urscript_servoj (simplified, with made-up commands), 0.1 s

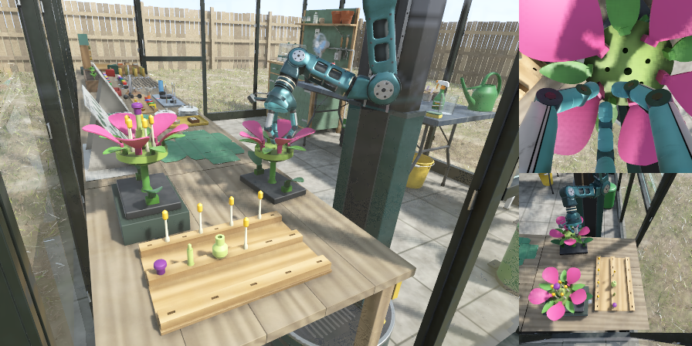R joints 53 -22 132 36 -90 121, 248 -113 194, 0 0 -100, -98 -22 0, 20, tips 0 -18 152, 15 9 153, -16 9 152. Torso joints 826. Base. Camera 852 649 509, -53 -74 -41, -83 56 4
servoj([0.9178, -0.3848, 2.2967, 0.6270, -1.5757, 2.1168])
rq_move(221)
set_thumb([0.000, -0.018, 0.152])
set_index([0.015, 0.009, 0.153])
set_middle([-0.016, 0.009, 0.152])
set_torso([0.826])
set_base([0.000, 0.000, 0.0000])

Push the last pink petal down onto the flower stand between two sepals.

servoj([0.9066, -0.3824, 2.2902, 0.6235, -1.5657, 2.1230])
rq_move(234)
set_thumb([0.000, -0.013, 0.152])
set_index([0.011, 0.006, 0.152])
set_middle([-0.012, 0.007, 0.152])
set_base([0.000, 0.000, 0.0004])
